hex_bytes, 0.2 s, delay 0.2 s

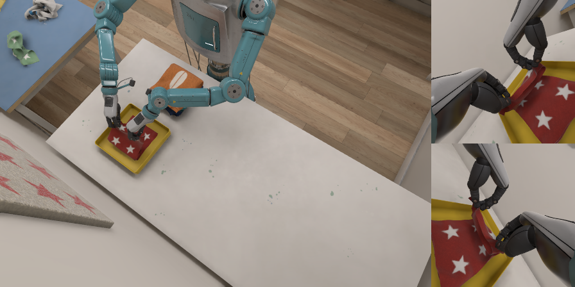R -474 1089 502, -6 97 -24, -9 -25 -96, 0, tips 17 43 122, 22 56 125, 4 53 124. L -379 1084 443, -18 97 -17, 77 25 58, 0, tips 16 -43 123, 21 -56 125, 5 -54 124. Base. Camera 1196, -4 94 35, 100 5 0

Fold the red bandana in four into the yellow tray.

83B776869848815808FFF80080080080080080080080080083B8988747CA8107C9FFF800800800800800800800800800800800800
